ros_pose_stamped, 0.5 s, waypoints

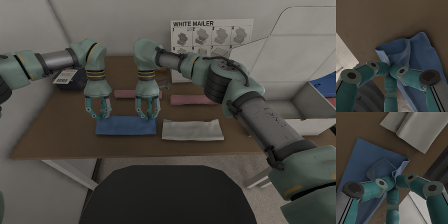R 474 79 64, -42 0 -91, -91 0 42, 5, tips 0 -5 145, 10 8 147, -11 7 147. L 474 270 65, -42 6 -91, 91 3 -42, 4, tips 0 5 145, 11 -8 147, -10 -8 147. Base. Head 0 50. Camera 104 2 534, 64 0 -77, 0 -100 0
right_pose: {position: {x: 0.4744, y: 0.0788, z: 0.0641}, orientation: {x: 0.692, y: -0.690, z: -0.151, w: 0.152}}
right_gripper: {position: 0.0048}
right_thumb: {thumb_x: 0.0000, thumb_y: -0.0053, thumb_z: 0.1445}
right_index: {index_x: 0.0098, index_y: 0.0082, index_z: 0.1469}
right_middle: {middle_x: -0.0107, middle_y: 0.0075, middle_z: 0.1472}
left_pose: {position: {x: 0.4743, y: 0.2697, z: 0.0649}, orientation: {x: -0.684, y: -0.697, z: 0.128, w: 0.174}}
left_gripper: {position: 0.0045}
left_thumb: {thumb_x: 0.0000, thumb_y: 0.0053, thumb_z: 0.1451}
left_index: {index_x: 0.0105, index_y: -0.0076, index_z: 0.1472}
left_middle: {middle_x: -0.0097, middle_y: -0.0078, middle_z: 0.1471}
base: {forward: 0.0000, left: 0.0000, turn_left: 0.000}
head: {pan: 0.001, tilt: 0.873}

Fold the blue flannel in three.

right_pose: {position: {x: 0.4620, y: 0.0796, z: 0.0822}, orientation: {x: 0.687, y: -0.686, z: -0.167, w: 0.169}}
right_gripper: {position: 0.0000}
right_thumb: {thumb_x: 0.0000, thumb_y: -0.0017, thumb_z: 0.1427}
right_index: {index_x: 0.0102, index_y: 0.0059, index_z: 0.1469}
right_middle: {middle_x: -0.0106, middle_y: 0.0054, middle_z: 0.1469}
left_pose: {position: {x: 0.4614, y: 0.2699, z: 0.0823}, orientation: {x: -0.680, y: -0.693, z: 0.144, w: 0.193}}
left_gripper: {position: 0.0000}
left_thumb: {thumb_x: 0.0000, thumb_y: 0.0005, thumb_z: 0.1419}
left_index: {index_x: 0.0097, index_y: -0.0054, index_z: 0.1468}
left_middle: {middle_x: -0.0100, middle_y: -0.0055, middle_z: 0.1468}
